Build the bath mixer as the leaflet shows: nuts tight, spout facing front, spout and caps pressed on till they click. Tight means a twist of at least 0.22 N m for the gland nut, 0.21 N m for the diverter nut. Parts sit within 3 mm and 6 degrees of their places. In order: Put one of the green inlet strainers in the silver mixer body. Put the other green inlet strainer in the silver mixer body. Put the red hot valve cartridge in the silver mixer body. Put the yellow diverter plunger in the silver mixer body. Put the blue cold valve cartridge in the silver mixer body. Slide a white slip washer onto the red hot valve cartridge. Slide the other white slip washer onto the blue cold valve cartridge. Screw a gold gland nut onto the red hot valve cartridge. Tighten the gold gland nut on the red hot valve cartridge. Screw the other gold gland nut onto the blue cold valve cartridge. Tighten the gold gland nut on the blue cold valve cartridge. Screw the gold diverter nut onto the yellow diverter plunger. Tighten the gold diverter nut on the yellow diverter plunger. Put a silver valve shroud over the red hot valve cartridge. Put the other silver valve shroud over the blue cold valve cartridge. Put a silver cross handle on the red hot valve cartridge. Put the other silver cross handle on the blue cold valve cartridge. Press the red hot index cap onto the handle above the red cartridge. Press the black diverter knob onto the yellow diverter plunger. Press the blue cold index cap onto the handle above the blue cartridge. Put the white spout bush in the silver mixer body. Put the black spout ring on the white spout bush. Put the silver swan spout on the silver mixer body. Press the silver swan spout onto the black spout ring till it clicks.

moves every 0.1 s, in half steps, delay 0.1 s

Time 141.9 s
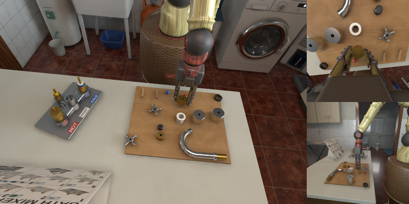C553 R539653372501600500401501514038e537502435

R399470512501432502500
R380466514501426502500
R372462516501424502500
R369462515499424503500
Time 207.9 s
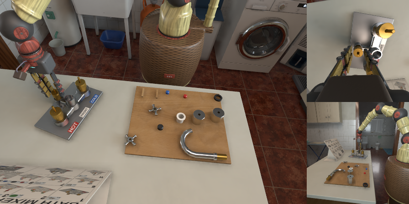C553 R412647369501600501600499494039e477521428

R501496502497402499500
R501496502498402501500
R502496504498402501500
R504496503499402498500
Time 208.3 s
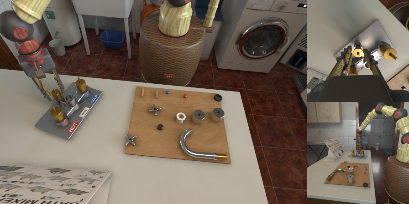C553 R412647369501600500578499563039e477521428

R502496504499404498500
R501496502498404501500
R501496502498402501500
R504496503500402500500
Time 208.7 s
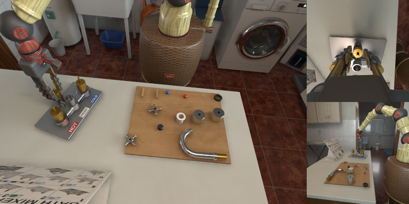C553 R412647369501600500516500599039e477521428

R504496503499410498500
R501496502499444498500
R501496502500480500500
hold
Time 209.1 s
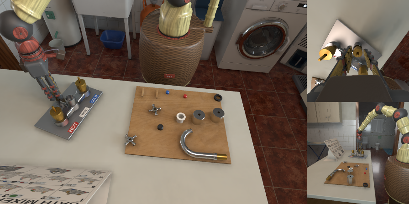C553 R412647369502600501464500593039e477521428

R503496501500500500480
hold
hold
hold
hold
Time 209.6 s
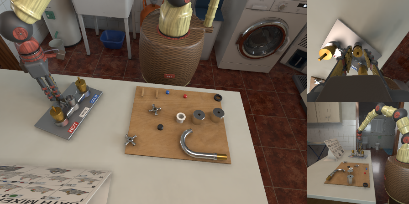C553 R412647369502600501464500593038e476521427

hold
hold
hold
hold
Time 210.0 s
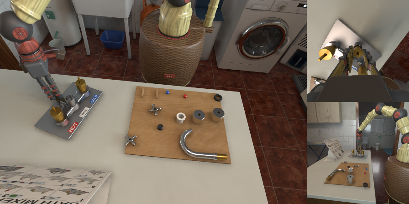C553 R412647369502600501464500593030e476521427

hold
hold
hold
R501496502499538503500
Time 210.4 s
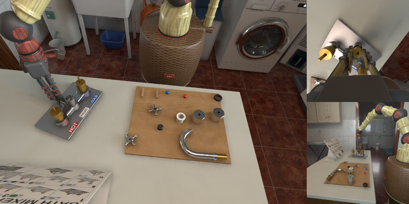C553 R412647369502600501464500593030e476521427

R501496502501578502500
R501494502501592502500
R501494502501594502500
R501494502503594501500
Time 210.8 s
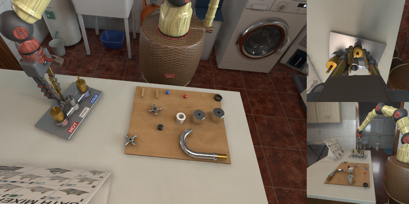C553 R412647369501600500518500598030e477521428

R501494502503594501500
R501494502503594501500
R501494502503590501500
R501494502503568501500
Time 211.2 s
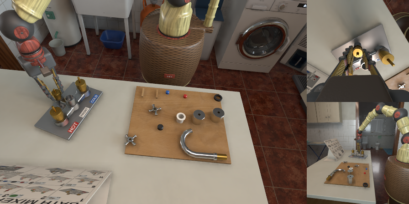C553 R412647369501600500577499563030e477521428

R500494500503544501500
R501494502502536499500
R502496504498488501500
hold
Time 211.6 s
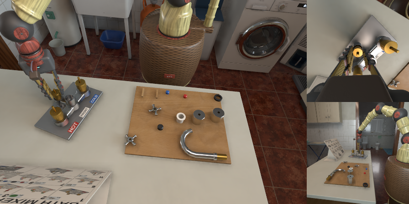C553 R412647369501600500593499537030e477521428

R502496504500486500500
hold
hold
R502496504500506500500
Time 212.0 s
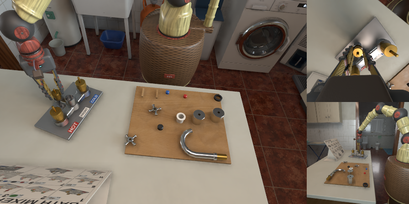C553 R412647369501600499588499547030e477521428

R502496504500514500500
R502496504500512500500
hold
hold
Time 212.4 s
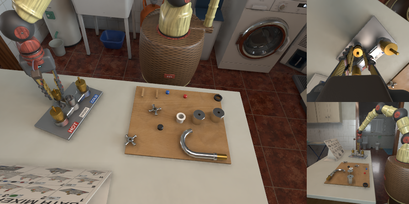C553 R412647369501600499591499542030e477521428

R502496504500502500511
hold
hold
hold
hold
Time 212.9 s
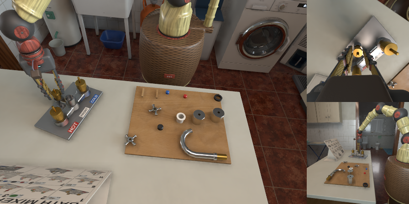C553 R412647369501600499591499541038e477521428

hold
hold
hold
R504482503
R505464502
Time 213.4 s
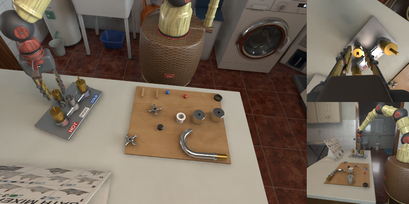C553 R412647369501600499591499541041e477521428

R521442500
R538434499500500500518
R553448496501490502500
R563472495502478499500
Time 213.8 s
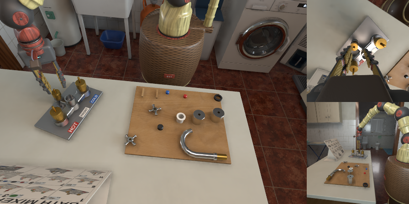C553 R417636369501600499591500542041e482515431

R567490493502460499500
R571498493500444500500
R595502491499438498500
R620502489499436498500
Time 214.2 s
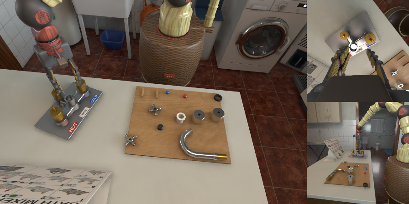C553 R432635367500600500572500570059e491509432

R630502488500436500500
R633504489502436499500
R632506487501436497500
R632506487499436498500
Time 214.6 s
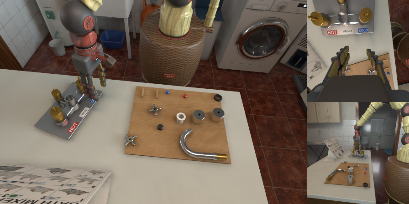C553 R457636364500600501537500593059e504504434

R633506489499436498500
R633504489501436497500
R633504489501436497500
R634506486498436496500
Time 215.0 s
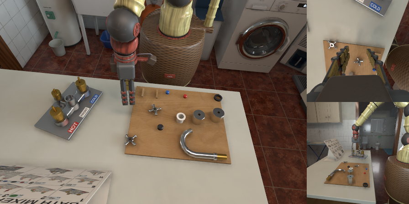C553 R489638361499600501483499598059e516501435

R632506487498436496500
R632506487501436497500
R631504485501436497500
R631506485501436497500
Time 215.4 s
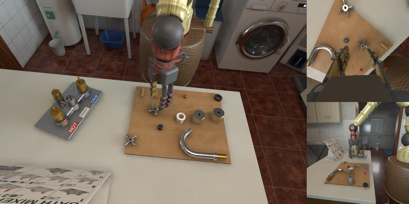C553 R518640359499600501438499579059e527500435

R627506487498438496500
R623504487498438496500
R606502490500442496500
R585504492501450497500
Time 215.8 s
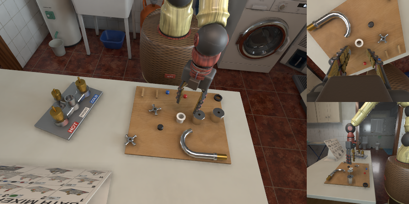C553 R545641356499600501409499542059e538501432

R558512493499470498500
R538520495498486496500
R520522498
R505518502
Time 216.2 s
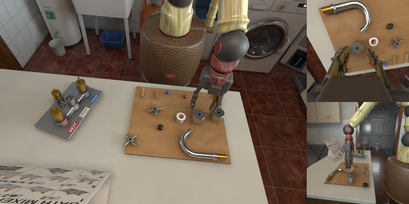C553 R557645355500600501403499523059e544503429

R498508501
R498500501
hold
hold
hold
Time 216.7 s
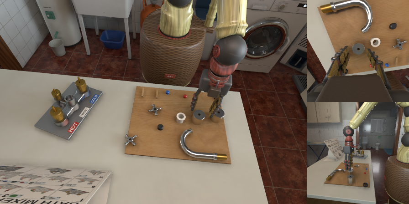C553 R557647354500600500403500523059e544504428

hold
R495496503
hold
hold
hold
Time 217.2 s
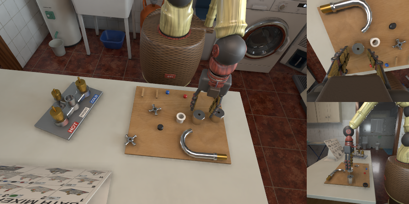C553 R557647355500600500403500523059e544504428

R496512502
R495528503
R496538505
R497536504
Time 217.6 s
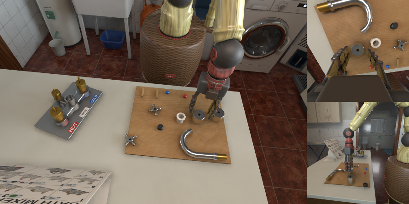C553 R557651355500600500403500523059e544506426

R497530504
R499522503
hold
R499502503
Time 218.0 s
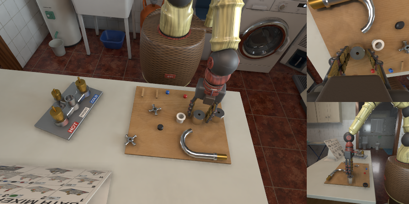C553 R557658355500600501403500523059e545509422

hold
R496498502500500500481
R498496501
hold
hold
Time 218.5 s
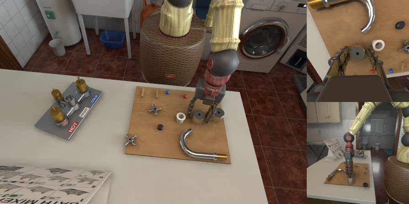C553 R557658355500600501403500523058e545509421

hold
hold
hold
hold
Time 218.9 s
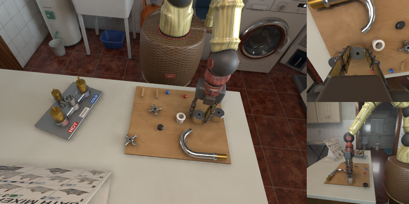C553 R557658355500600501403500523046e545509421

R497496504500500500492
hold
hold
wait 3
R498484501
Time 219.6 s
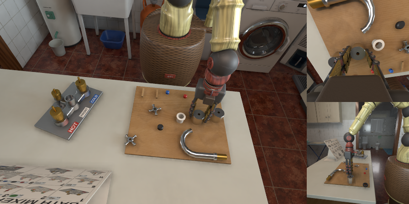C553 R556658355500600501403500523046e545509422

R494466501
R479446500
R459436500
R427444497
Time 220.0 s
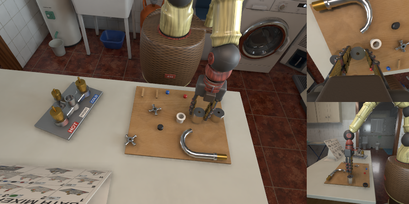C553 R556654355500600501403500523046e543506425

R401460495
R384470493
R377472492
R375472493501500502500
